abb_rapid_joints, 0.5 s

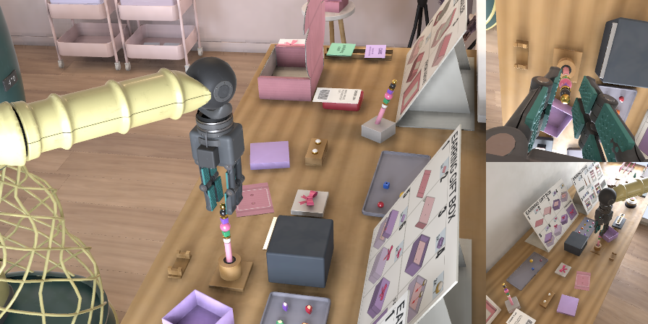R joints 107 54 72 101 99 84 -33, 760 -313 184, 0 -1 -100, 98 -21 0, 26. Torso joints 604. Camera 1055 -1343 945, -20 82 -54, 98 19 -8
MoveAbsJ [107.3,53.8,71.5,100.6,98.7,84.2,-33.0], vmax, fine, tool0;
g_MoveTo 26.1;
Set_torso [603.9];

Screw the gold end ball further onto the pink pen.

MoveAbsJ [106.0,55.0,73.6,101.8,98.2,85.2,-88.1], vmax, fine, tool0;
